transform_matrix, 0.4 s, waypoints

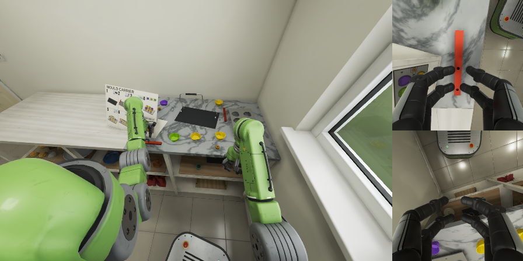R 458 -23 127, 0 0 -100, 0 100 0, 21, tips 18 -23 144, 18 14 143, -18 14 143, -18 -13 143. L 514 528 57, 0 0 -100, -96 -29 0, 18, tips 18 22 144, 18 -12 142, -18 -13 142, -18 12 142. Base. Head 21 46. Camera 109 32 695, 65 25 -72, 36 -93 0
right matrix: -1.000 0.000 -0.002 0.458 0.000 1.000 -0.001 -0.023 0.002 -0.001 -1.000 0.127; gripper: 0.021; thumb: 0.018 -0.023 0.144; index: 0.018 0.014 0.143; middle: -0.018 0.014 0.143; ring: -0.018 -0.013 0.143
left matrix: 0.287 -0.958 0.000 0.514 -0.958 -0.287 0.000 0.528 0.000 0.000 -1.000 0.057; gripper: 0.018; thumb: 0.018 0.022 0.144; index: 0.018 -0.012 0.142; middle: -0.018 -0.013 0.142; ring: -0.018 0.012 0.142
base: 0.000 0.000 0.000
head: 0.366 0.797

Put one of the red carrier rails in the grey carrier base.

right matrix: -1.000 0.000 -0.001 0.459 0.000 1.000 0.000 -0.024 0.001 0.000 -1.000 0.127; gripper: 0.038; thumb: 0.018 -0.027 0.146; index: 0.018 0.027 0.147; middle: -0.018 0.027 0.147; ring: -0.018 -0.027 0.147
left matrix: 0.288 -0.958 0.000 0.514 -0.958 -0.288 0.000 0.528 0.000 0.000 -1.000 0.057; gripper: 0.038; thumb: 0.018 0.027 0.146; index: 0.018 -0.027 0.147; middle: -0.018 -0.027 0.147; ring: -0.018 0.027 0.147
